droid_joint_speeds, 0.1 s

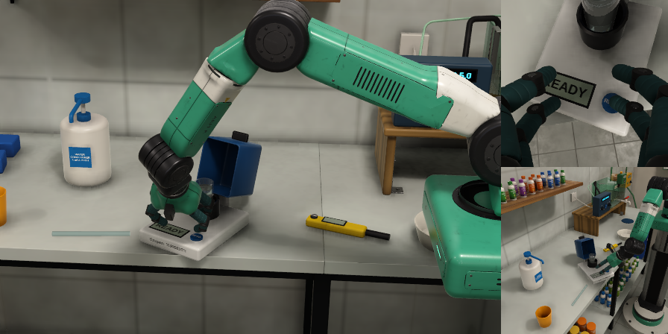R joints 7 62 85 119 -47 52, 605 -231 71, -2 -64 -77, -99 14 -9, 54, tips 18 -35 146, 18 35 147, -18 35 146, -18 -35 147. Torso joints 913. Camera 400 1233 853, 4 -91 -42, -100 -6 2

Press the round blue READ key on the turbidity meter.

[0.00, 0.00, 0.00, 0.00, 0.00, 0.00, 0.57, 0.000, 0.000, 0.000, 0.000, 0.000, 0.000, 0.000, 0.000, 0.000, 0.000, 0.000, 0.000, 0.000]
